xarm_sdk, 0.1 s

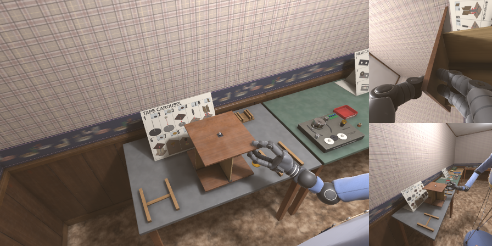R 624 0 247, 57 72 39, 13 39 -91, 10, tips 0 -12 174, 15 18 178, -15 23 178. Base. Camera 30 354 1017, 73 -6 -68, -16 -98 -8
arm.set_servo_cartesian([624.3, 0.3, 246.9, -67.0, 7.4, -35.3])
arm.set_gripper_position(56)
arm.move_thumb(0.0, -11.8, 174.2)
arm.move_index(15.2, 18.3, 178.3)
arm.move_middle(-15.2, 23.3, 177.8)
base.move(0.0, 0.0, 0.0)

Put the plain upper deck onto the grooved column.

arm.set_servo_cartesian([624.1, -0.4, 246.1, -66.5, 7.4, -35.2])
arm.set_gripper_position(61)
arm.move_thumb(0.0, -12.0, 173.6)
arm.move_index(15.2, 19.2, 178.2)
arm.move_middle(-15.2, 24.3, 177.8)
base.move(0.1, 0.1, 0.0)
